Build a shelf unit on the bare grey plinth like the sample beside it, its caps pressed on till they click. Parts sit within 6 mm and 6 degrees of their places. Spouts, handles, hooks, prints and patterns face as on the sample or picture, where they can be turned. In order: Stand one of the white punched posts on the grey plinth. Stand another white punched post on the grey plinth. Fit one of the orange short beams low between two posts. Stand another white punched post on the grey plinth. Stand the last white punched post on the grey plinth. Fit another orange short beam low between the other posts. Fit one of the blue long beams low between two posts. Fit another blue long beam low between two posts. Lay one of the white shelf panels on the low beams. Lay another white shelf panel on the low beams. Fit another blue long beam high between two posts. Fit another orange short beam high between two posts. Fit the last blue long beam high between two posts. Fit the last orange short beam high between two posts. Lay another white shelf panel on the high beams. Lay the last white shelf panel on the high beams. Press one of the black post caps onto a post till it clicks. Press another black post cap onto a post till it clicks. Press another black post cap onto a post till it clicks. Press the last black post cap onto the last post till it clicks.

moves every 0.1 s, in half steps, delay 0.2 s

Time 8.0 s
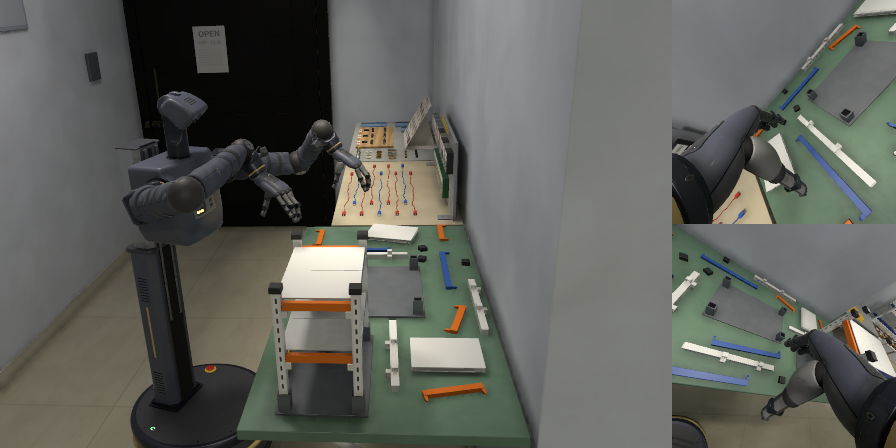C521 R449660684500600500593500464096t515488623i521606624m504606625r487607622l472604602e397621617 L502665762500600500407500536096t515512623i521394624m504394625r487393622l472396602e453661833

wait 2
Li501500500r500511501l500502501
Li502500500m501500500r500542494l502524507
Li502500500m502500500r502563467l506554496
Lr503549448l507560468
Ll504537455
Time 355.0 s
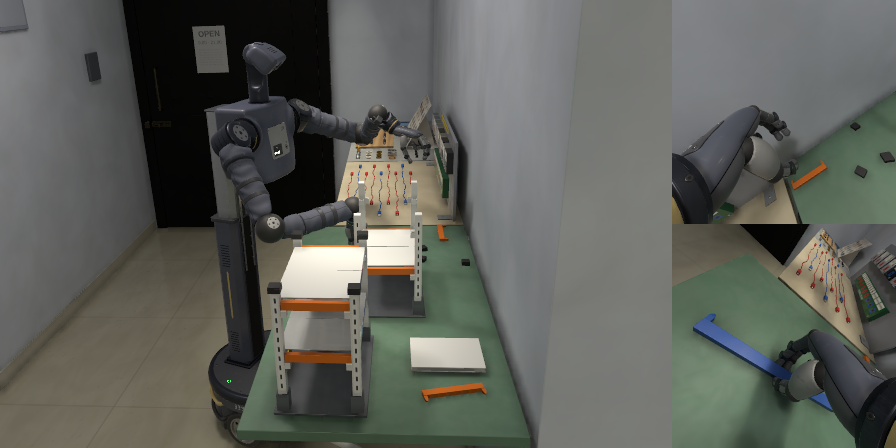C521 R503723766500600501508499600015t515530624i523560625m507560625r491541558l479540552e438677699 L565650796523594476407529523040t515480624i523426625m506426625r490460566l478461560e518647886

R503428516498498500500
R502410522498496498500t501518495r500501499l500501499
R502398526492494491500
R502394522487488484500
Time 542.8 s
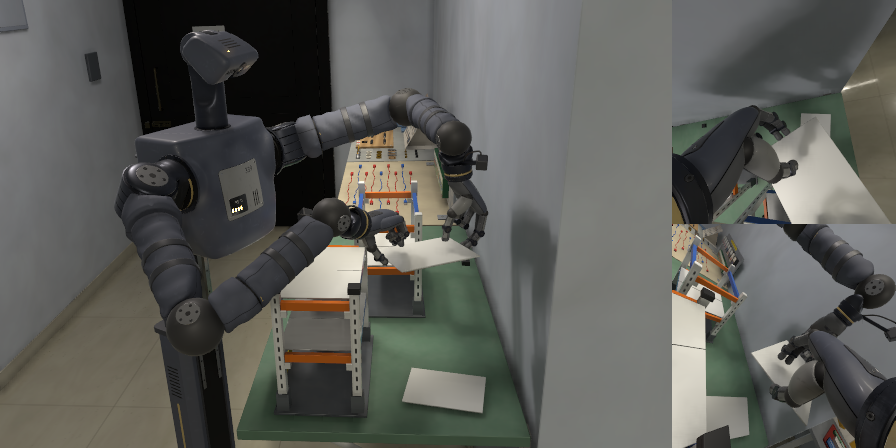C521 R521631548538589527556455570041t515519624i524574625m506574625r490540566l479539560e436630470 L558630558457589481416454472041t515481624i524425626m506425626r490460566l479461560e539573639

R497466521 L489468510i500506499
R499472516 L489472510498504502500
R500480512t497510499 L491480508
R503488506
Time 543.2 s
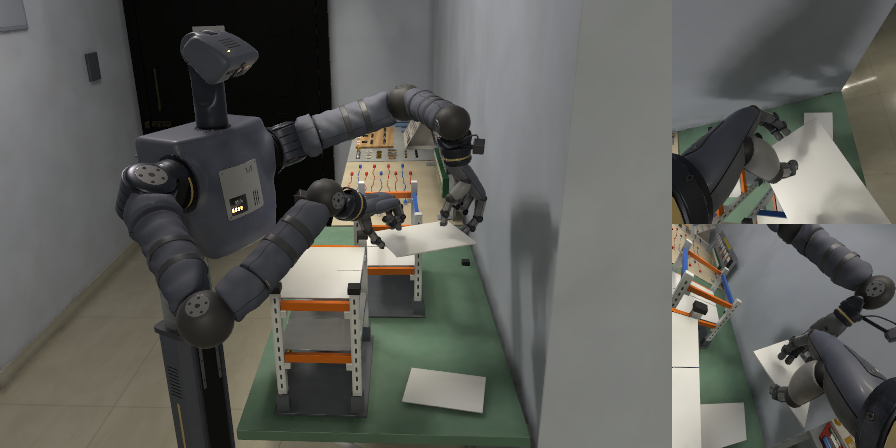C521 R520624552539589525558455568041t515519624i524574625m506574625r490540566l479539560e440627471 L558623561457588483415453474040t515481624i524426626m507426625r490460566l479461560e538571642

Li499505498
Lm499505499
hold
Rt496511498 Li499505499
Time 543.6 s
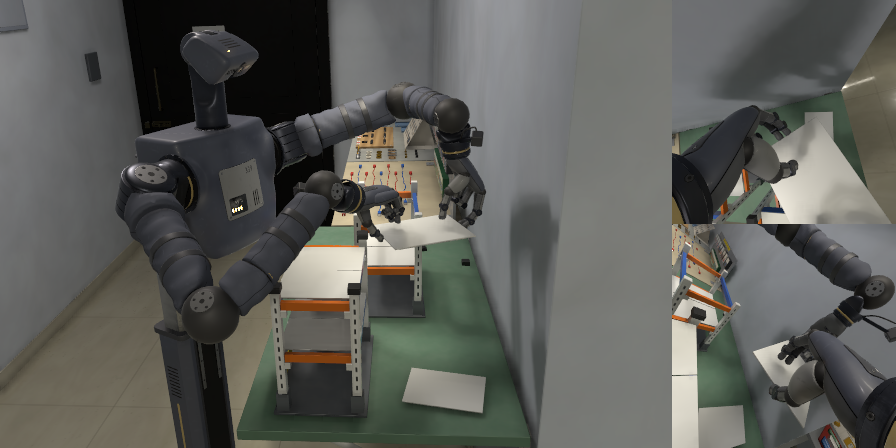C521 R520622553539589525558455568041t515518625i524574625m506574625r490540566l479539560e441626471 L557622562456588482415453475040t515481624i524426625m507426625r490460566l479461560e538571643

Li499505500
Lm500505499
Rt496511498 Li499505500
hold
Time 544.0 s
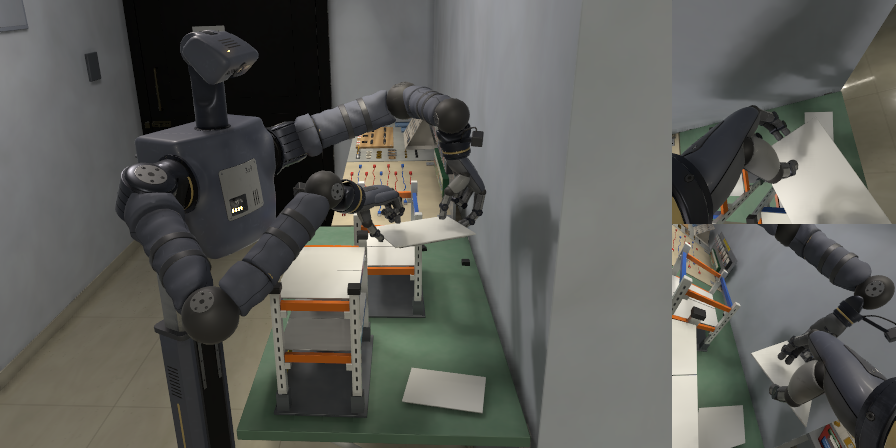C521 R520622553539589525558455568041t515519625i524574625m506574625r490540566l479539560e441626471 L557622562456588482415453475040t515481624i524426625m506426625r490460566l479461560e538571643

Rt496511498
B500500498
Rt496511498 B500500495
Li500506499 B500500492
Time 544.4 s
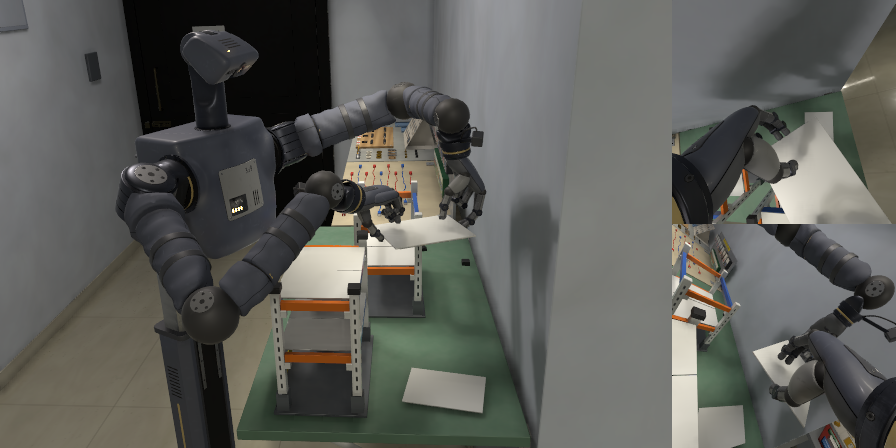C521 R520622553539589525558455568041t515519625i524574625m506574625r490540566l479539560e441626471 L557622561456588483415453475041t515481624i523425625m506425625r490460566l479461560e538571643

B500500490
B500500489
B500500487
B500500485
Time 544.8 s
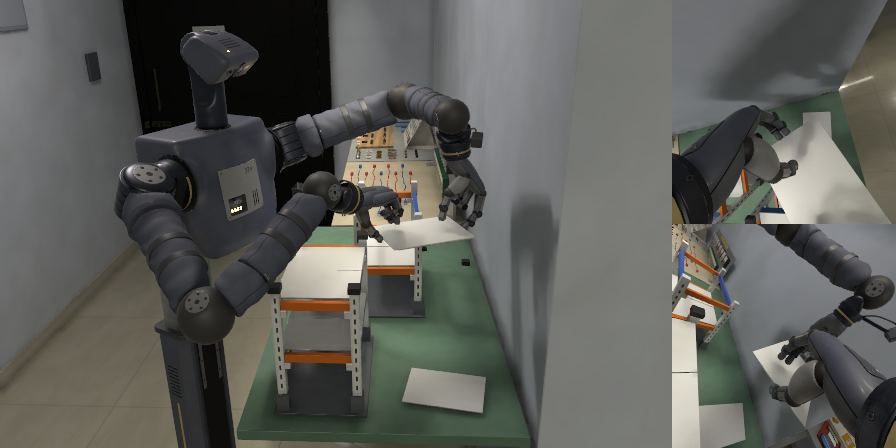C521 R519622551539589524560455567040t515519624i524574625m506574625r490540566l479539560e438626471 L557622558456588484415453477040t515481624i524426625m506425625r490460566l479461560e540571639

B500500484
B500500483
B500500483
Lm500505499 B500500483
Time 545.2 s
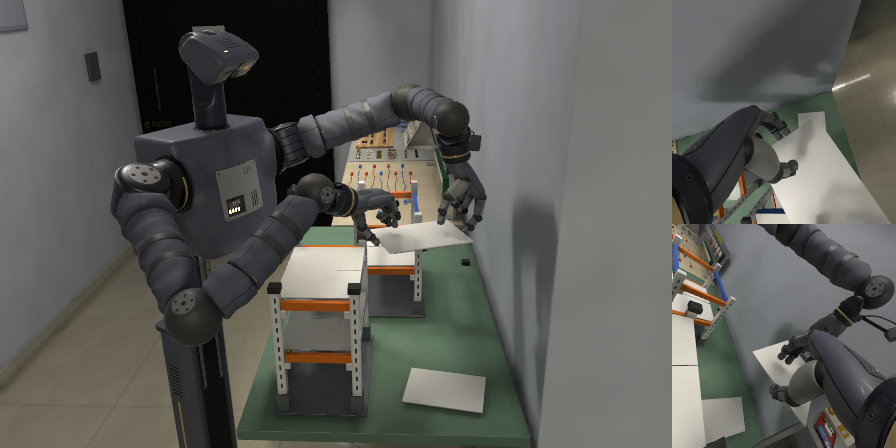C521 R517622546540589523562455564040t515519624i524574625m506574625r490540566l479539560e432626470 L555622552455588486414453481040t515481624i524426625m506426625r490460566l479461560e542571633

B500500484
B500500484
Rt496512497 Lm499505499 B500500485
Lm499505499 B500500487
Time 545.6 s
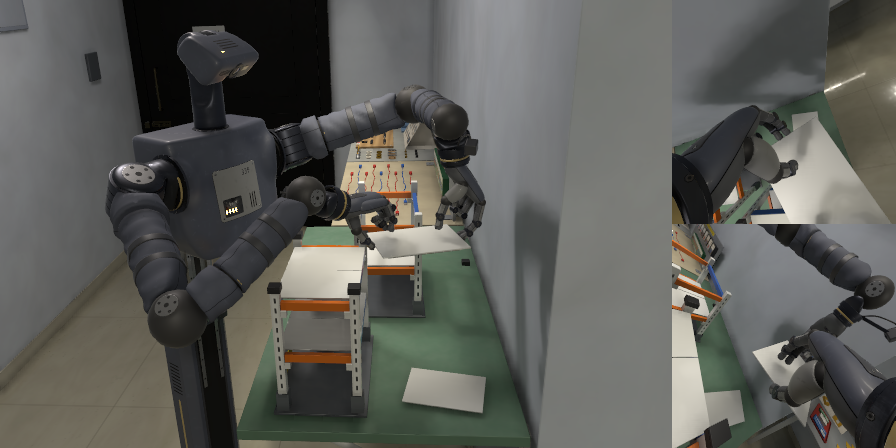C521 R515622541541589520566455561040t515519624i524574625m506574625r490540566l479539560e426626469 L553622545455588488413453485040t515481624i524426625m506425625r490460566l479461560e544571627

Lm500505500 B500500489
Rt495510498 B500500491
B500500493
B500500495
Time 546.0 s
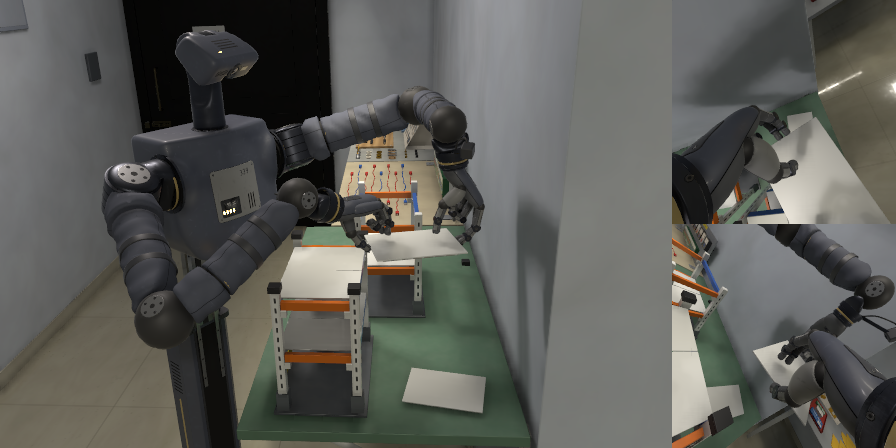C521 R513622537542589519568455558039t515521624i524574625m506574625r490540566l479539560e421626469 L551622539454588490412453489041t515481624i524425625m506425626r490460566l479461560e545571622

Lm500507498
B500500494
Rt495509499 Li500507499 B500500484
B500500470
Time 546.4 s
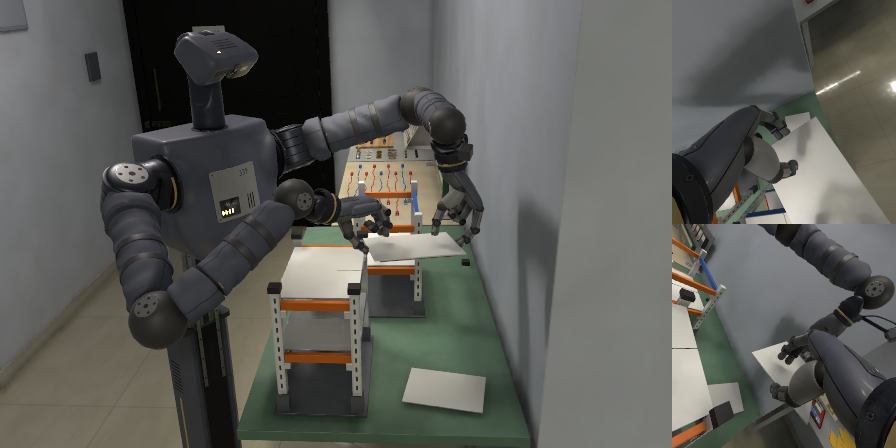C521 R512622536542589518569455557039t515520624i524574625m506574625r490540566l479539560e420626469 L550622538454588490412453490041t515481624i524425625m507425626r490460566l479461560e545571621

R499500496 L489498494 B500500457
B500500445
B500500436
R500498498500502498500 L489500496m499506498 B500500430
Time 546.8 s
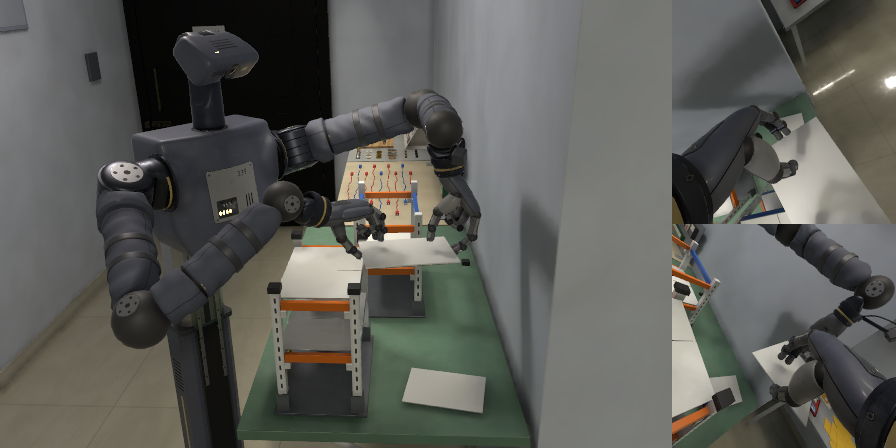C521 R504622525544589513575456548041t514519625i524574625m506574625r490540566l479539560e405626469 L542621521453588496412453501040t515481624i524426625m507425625r490460566l479461560e547571605

R502498500 Li499506499 B500500427
Li498506500m499506499 B500500426
Rt496511498 B500500427
B500500431
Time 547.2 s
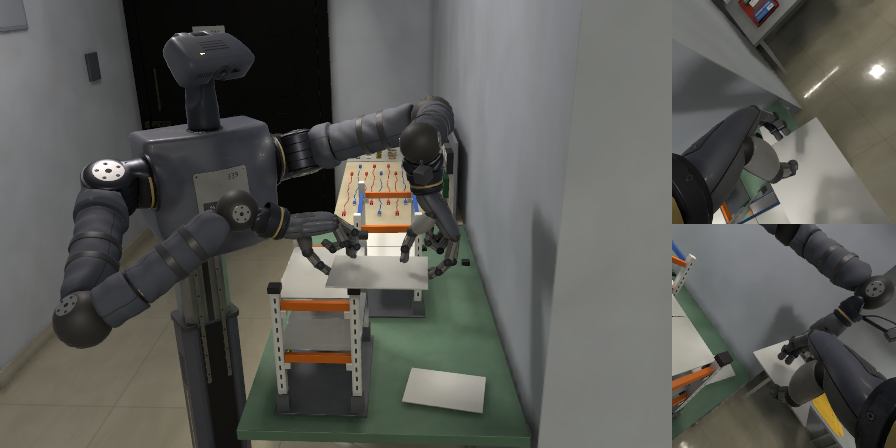C521 R490622509546589504583455532041t514519625i524574625m506574625r490540566l479539560e378626474 L526621498453588505413453517040t515481624i524426625m506426625r490460566l479461560e547571575

Rt497511498 B500500438
B500500447
Li500507499 B500500458
L495500507 B500500471
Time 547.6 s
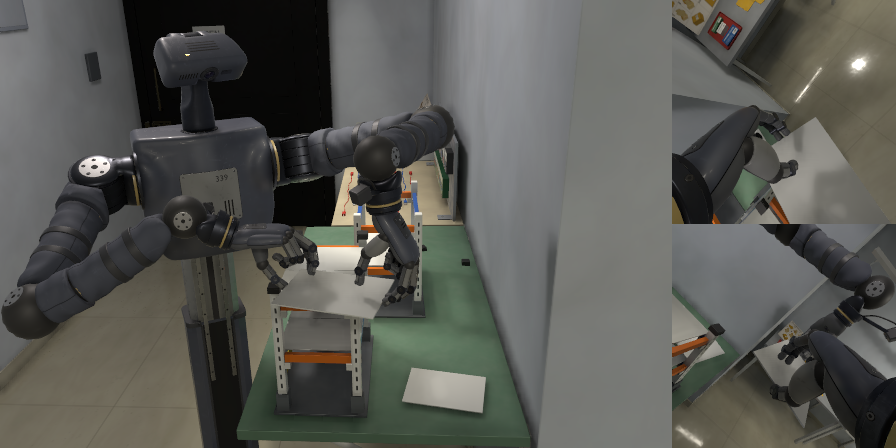C521 R471622495546589494588455515041t515519625i524574625m506574625r490540566l479539560e356626483 L505621478455588514419453534040t515481624i523425626m506426625r490460566l479461560e541571551

R506498501500498500500 L497500507i500507498 B500500484
R508500501 L499500506m501506499 B498500495
B492500501
B483500502
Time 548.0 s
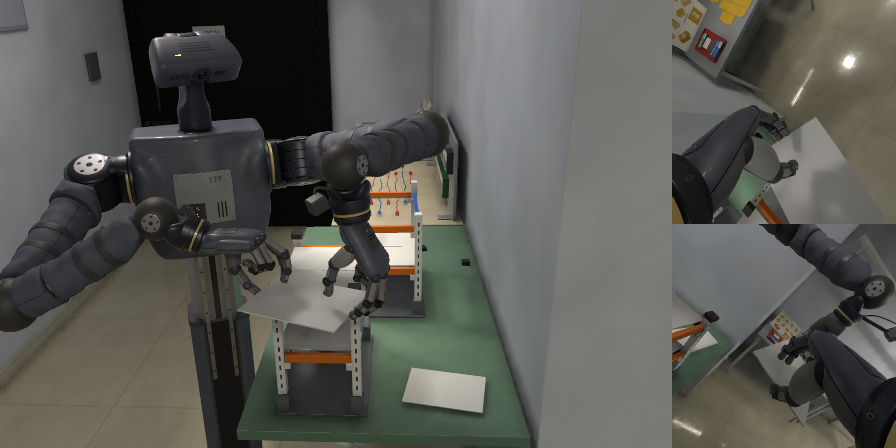C521 R463622492545589492589456509040t515519624i524574625m506574625r490540566l479539560e350626487 L496622472457588518421453541040t515481624i524426625m506426625r490460566l479461560e539571544

Li500505499 B473500501
B465500501
B457500501
B450500501
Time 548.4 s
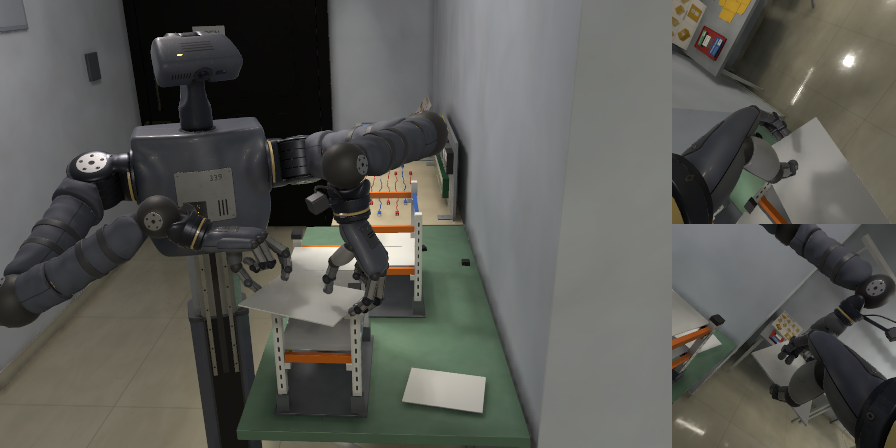C521 R463622499545589492589456509040t515519624i524574625m506574625r490540566l479539560e348626497 L495622479456588518421453540040t515481624i524426625m507426625r490460566l479461560e536571554

Lm499505498 B444500500
B439500500
B435500501
Li499505500 B432500501
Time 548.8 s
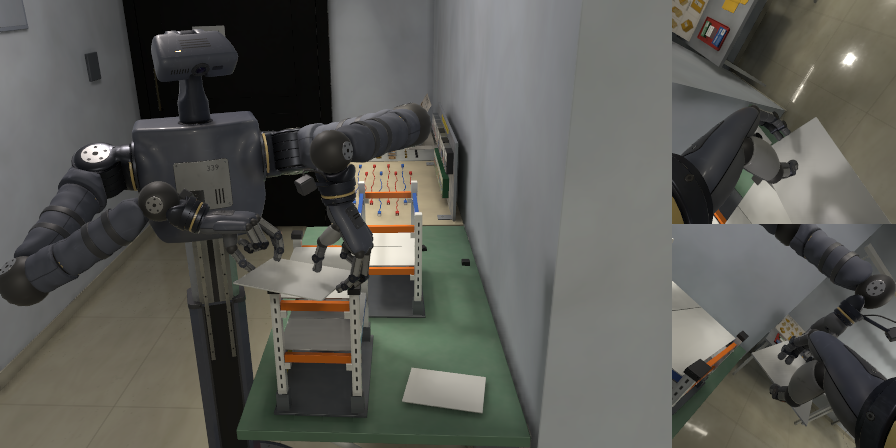C521 R457622522545589492589456509040t515519624i524574625m506574625r490540566l479539560e342626520 L489622502456588517421453540040t515481624i524426625m506426625r490460566l479461560e530571578

Lm500505499 B430500501
Rt497511497 B430500501
B431500501
B434500501
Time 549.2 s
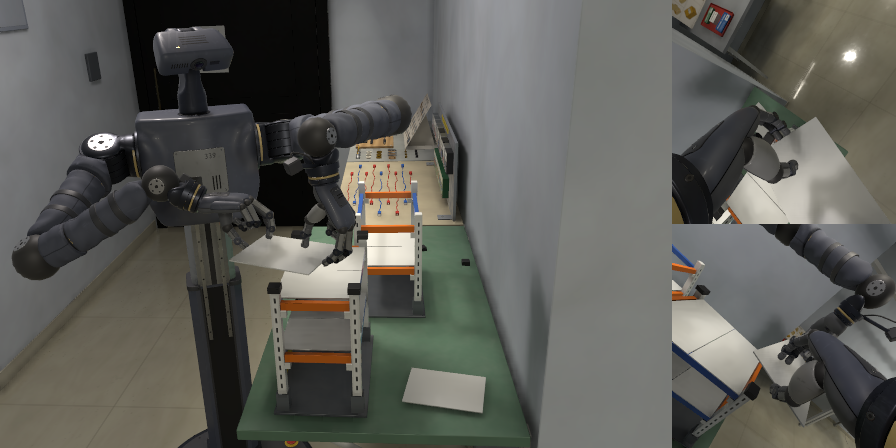C521 R449622551545589492589456509040t515519624i524574625m506574625r490540566l479539560e335626549 L482621531456588517421453540041t515481624i524425626m506426625r490460566l479461560e523571607

Rt497510498 Li499506499m500505500 B437500501
B441500501
Rt497509499 B447500501
B454500500
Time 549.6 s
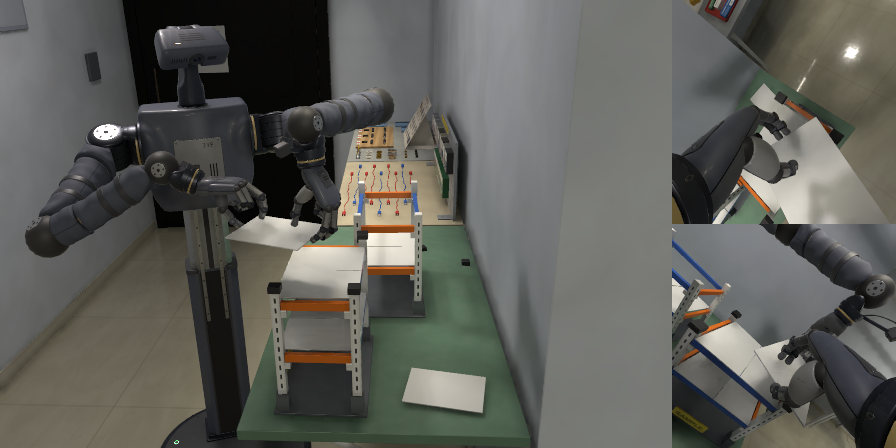C521 R442622579545589492589456510039t515520624i524574625m506574625r490540566l479539560e328626576 L475621559456588517421453540041t515481624i523425626m506425625r490460566l479461560e516571634

Li500507499m499506499 B461500500
B469500500
B478500500
Lm500506498 B487500500
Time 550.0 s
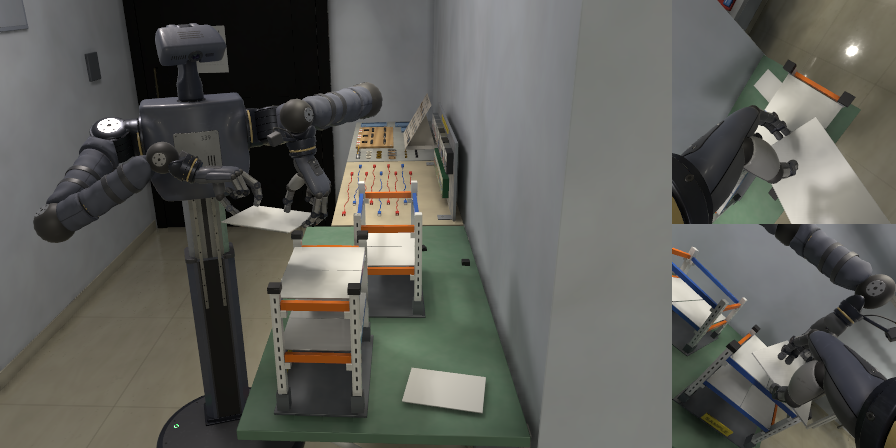C521 R437622599545589492589456510040t515519624i524574625m506574625r490540566l479539560e324626592 L470621580456588517421453540041t515481624i524426625m506425626r490460566l479461560e512571651

B495500502
Rt496510499 B500500512
R505500493 Li499506499 B501500528
L498502502 B500500545
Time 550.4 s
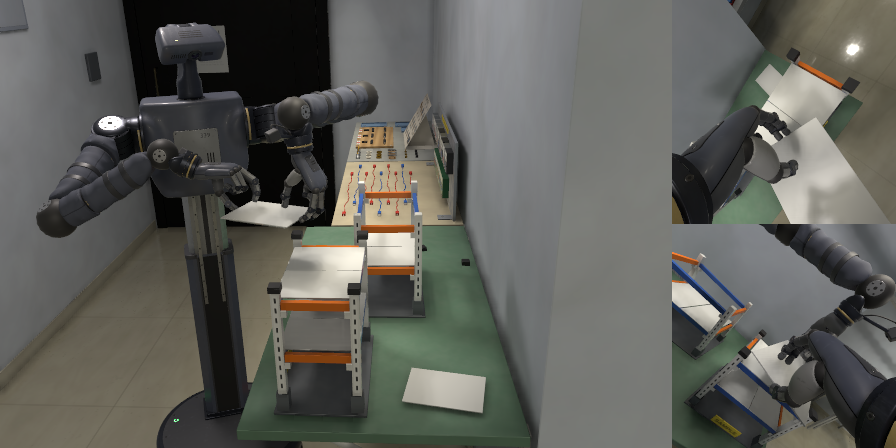C521 R437622603545589492589456511041t515519624i524574625m506574625r490540566l479539560e324626595 L470621583456588516421453539040t515481624i524426625m506426625r490460566l479461560e511571656

R509498505 L500500510 B500500557
Lm500505499 B500500565
L497498509 B500500568
Lm501505499 B500500565
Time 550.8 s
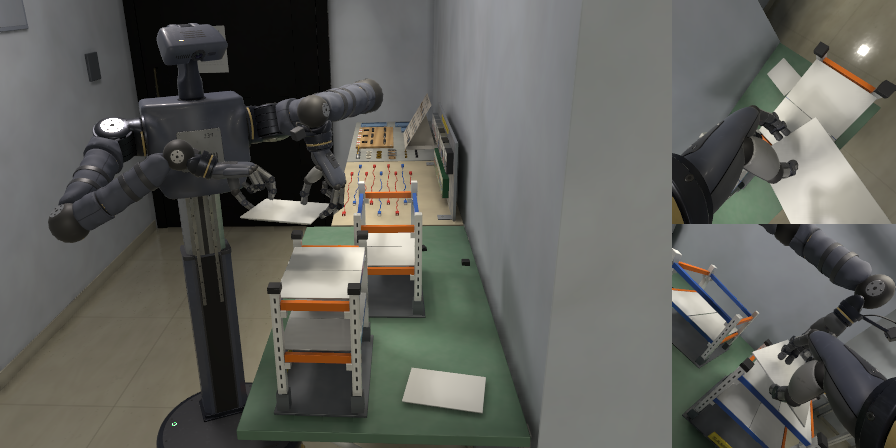C521 R451622610546589499587456523041t515519625i524574625m506574625r490540566l479539560e342626586 L486622595454588511416453528040t515481624i523426625m506426625r490460566l479461560e517571677

B500500557
B500500545
B500500531
L488498498i500505499m499505500 B500500514
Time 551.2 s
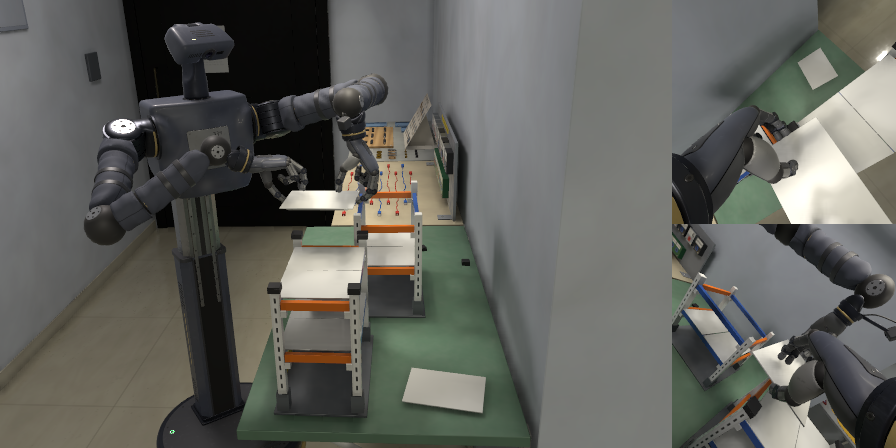C521 R468622625545589508581456539040t515519625i524574625m506574625r490540566l479539560e363626580 L506622618453588501412453511040t515481624i523426625m507426625r490460566l479461560e520571700

R499498496t496511497
L489500494 B500500499
B500500501
Rt496510498 B500500503
